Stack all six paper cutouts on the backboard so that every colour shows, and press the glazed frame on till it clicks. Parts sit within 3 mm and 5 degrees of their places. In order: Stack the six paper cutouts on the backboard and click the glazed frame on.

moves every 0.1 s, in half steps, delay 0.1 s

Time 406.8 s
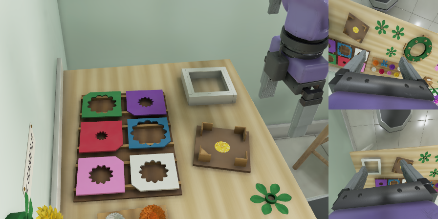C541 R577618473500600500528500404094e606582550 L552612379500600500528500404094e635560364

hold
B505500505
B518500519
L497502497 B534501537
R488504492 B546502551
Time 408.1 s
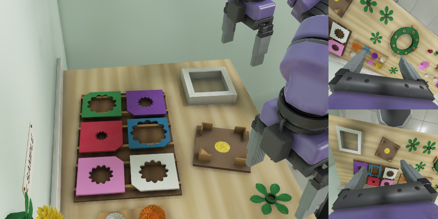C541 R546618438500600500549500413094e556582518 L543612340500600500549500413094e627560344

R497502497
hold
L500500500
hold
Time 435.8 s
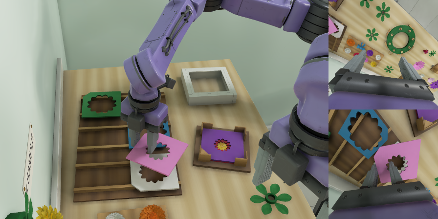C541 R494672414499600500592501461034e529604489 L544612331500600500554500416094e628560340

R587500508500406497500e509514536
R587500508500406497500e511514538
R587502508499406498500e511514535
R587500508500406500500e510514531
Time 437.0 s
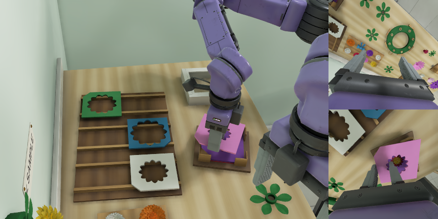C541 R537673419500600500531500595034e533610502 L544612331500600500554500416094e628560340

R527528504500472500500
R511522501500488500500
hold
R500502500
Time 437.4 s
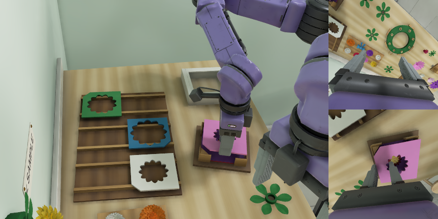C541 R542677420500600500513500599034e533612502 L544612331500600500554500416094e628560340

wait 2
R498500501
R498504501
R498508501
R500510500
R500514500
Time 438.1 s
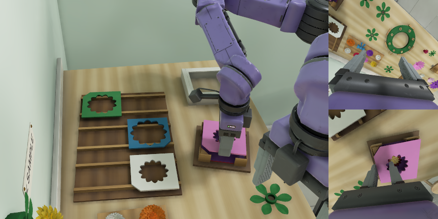C541 R542678420500600500513500599034e533612502 L544612331500600500554500416094e628560340

R500516500
R500520500
R500520500
R500520500
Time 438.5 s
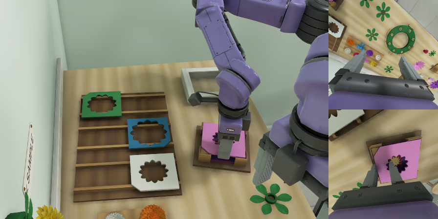C541 R542680420500600500514500599034e533613502 L544612331500600500554500416094e628560340

R500518500
R500514500
hold
hold
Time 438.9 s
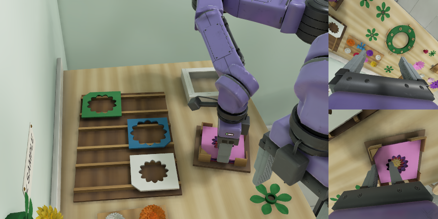C541 R542684420500600500513500599034e533614502 L544612331500600500554500416094e628560340

hold
R500500500500500500507
hold
hold
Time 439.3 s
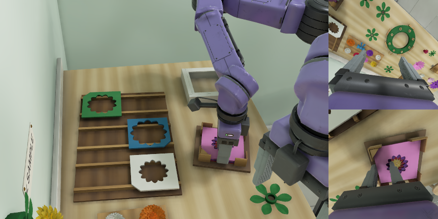C541 R542684420500600500513500599041e533614502 L544612331500600500554500416094e628560340

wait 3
R502488499
R500474500500502500500
R492450496500506500500e502486506
R479434494500516500497e502480506
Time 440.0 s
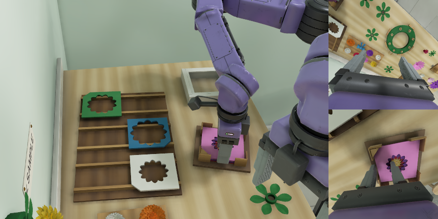C541 R542682420500600500514500599041e533613502 L544612331500600500554500416094e628560340

R445436484500540500500e497480490
R410450473500562500497
R387472467500580500500
R377488465500586500500
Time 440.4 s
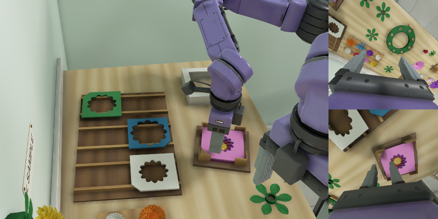C541 R534672417500600500533500595035e533610501 L544612331500600500554500416094e628560340

R376496463500588500500
R376500463500588500500e482494444
R376502463500588500500
R377504465500586503500
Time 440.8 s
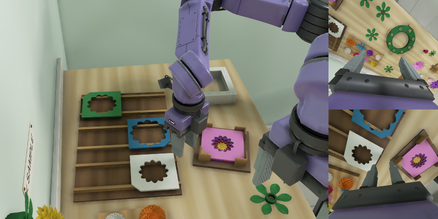C541 R513670411501600500575499566035e530607492 L544612331500600500554500416094e628560340

R387510467500580503500
R402518472500568503500
R431522479500548503500
R457524489500530503500
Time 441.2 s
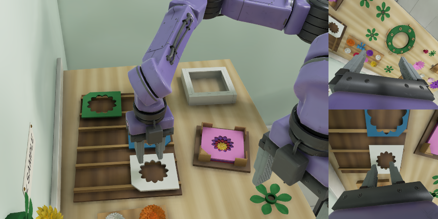C541 R496671405501600500596499529035e528606481 L544612331500600500554500416094e628560340

R481518495
R492510499498506501500
Re498510501
R500502500
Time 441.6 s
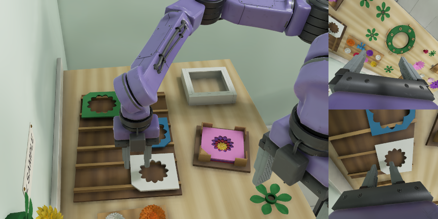C541 R488675403500600500599500511035e527607476 L544612331500600500554500416094e628560340

hold
hold
hold
R501510502
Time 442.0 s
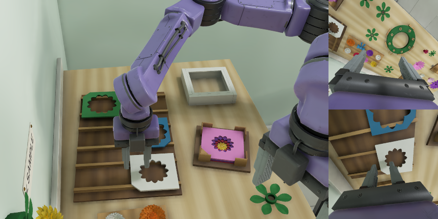C541 R488675403500600500599500511035e527608477 L544612331500600500554500416094e628560340

R500520503
R498532504
R498536504
R500536503
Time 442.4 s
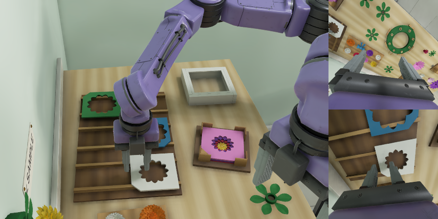C541 R488679404500600500599500511035e527609477 L544612331500600500554500416094e628560340

R501530502
R500520500
R500512500
hold
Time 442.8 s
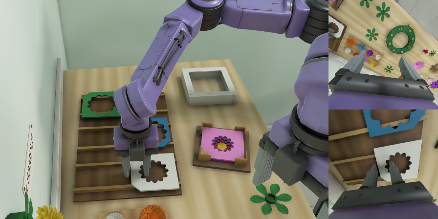C541 R488684404500600500599500511035e527611477 L544612331500600500554500416094e628560340

hold
hold
R500500500500500500497
hold
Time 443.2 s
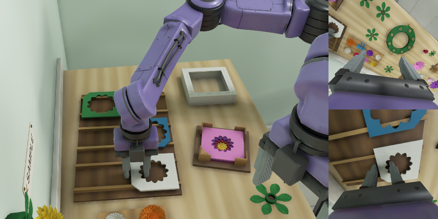C541 R488684404500600500599500511034e527612476 L544612331500600500554500416094e628560340

R500500500500500500497
hold
R500500500500500500497
hold
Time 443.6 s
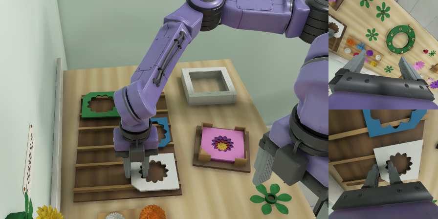C541 R488684404500600500599500511027e527612476 L544612331500600500554500416094e628560340

R500500500500500500497
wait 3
R500488500
R504474502500502500500
R518450509500504500500
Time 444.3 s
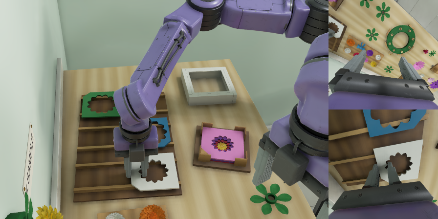C541 R488684404500600500599500511026e527611476 L544612331500600500554500416094e628560340

R538434521500506500500e506470539
R570438541500510500500e513472569
R597454557502514499500e521478591
R617474569502518499500e529486603
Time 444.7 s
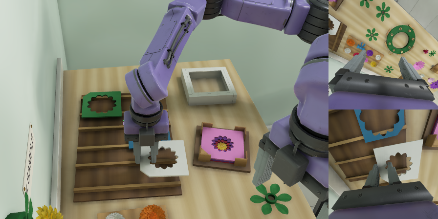C541 R495674408499600499600501507026e528607483 L544613331500600500554500416094e628560340

R627488574502520499500e533496600
R631498573502520499500
R631504573500520497500
R619512568500518497500
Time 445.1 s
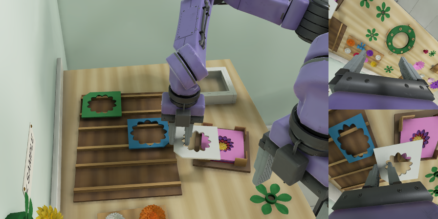C541 R516672421499600500600501496026e533605500 L544612331500600500554500416094e627560340

R603518558500514497500
R569526539502510499500
R538528521
R514522507
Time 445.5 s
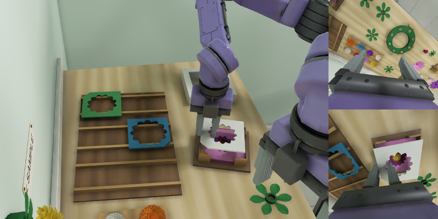C541 R532675430499600499599501487026e539608512 L544612331500600500554500416094e628560340

R504512502
hold
hold
hold
R500502500
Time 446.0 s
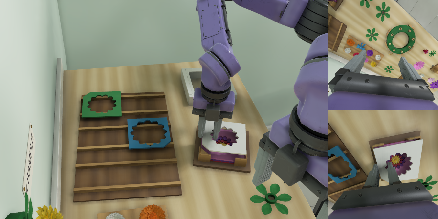C541 R533677431500600500599500487026e540608513 L544612331500600500554500416094e628560340

R500504500
R500506500
R501510502
R501516502
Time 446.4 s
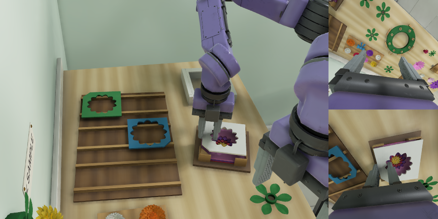C541 R533678431500600500599500487026e540608513 L544612331500600500554500416094e628560340

R501522502
R500524500
R500524500
R500518500
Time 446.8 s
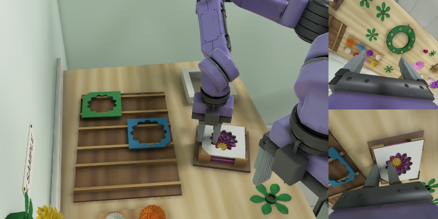C541 R533681431500600500599500487026e539609513 L544612331500600500554500416094e628560340

hold
hold
hold
R500500500500500500507
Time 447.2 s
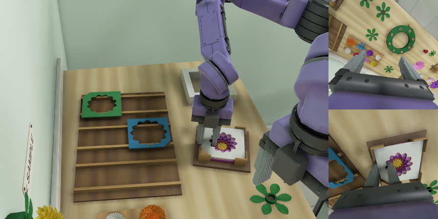C541 R533683431500600500599500487026e539610512 L544612331500600500554500416094e628560340

hold
hold
R500500500
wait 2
R500488500
R498474501
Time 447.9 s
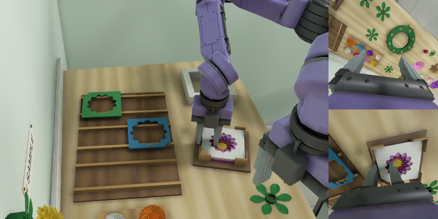C541 R533683431500600500599500487033e539610512 L544612331500600500554500416094e628560340

R489452506500506500500
R476436515500514500497
R444440536500530500500
R412456557500546500500
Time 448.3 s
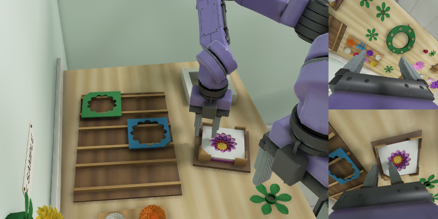C541 R530675432500600500598500482030e540608514 L544612331500600500554500416094e628560340

R391478572502556499500
R382490577502562499500
R379496577500562500500
R379500577500564500500e506514511
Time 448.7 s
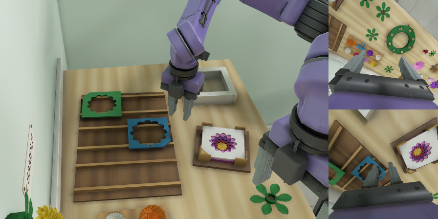C541 R512670444500600500587500451030e545609520 L544612331500600500554500416094e628560340

R379500580501564502497
R379502580501564502500
R379500580501562502500
R378500578501562502500
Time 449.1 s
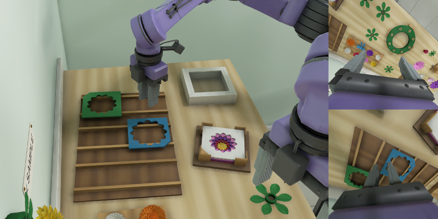C541 R491670457501600500563499423027e546611521 L544612331500600500554500416094e628560340

R378502578501564502500
R381504576501562502500
R391510570501556502500
R406518560501548502500
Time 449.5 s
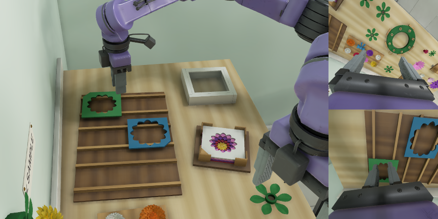C541 R470671470501600500531499405027e541609516 L544612331500600500554500416094e628560340

R434524542501534502500
R460524523501522504500
R481518511
hold
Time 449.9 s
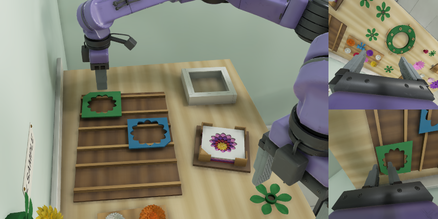C541 R459674476501600500512500401027e537608508 L544612331500600500554500416094e628560340

hold
R500500500500500500500
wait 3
R500510500
R500522503
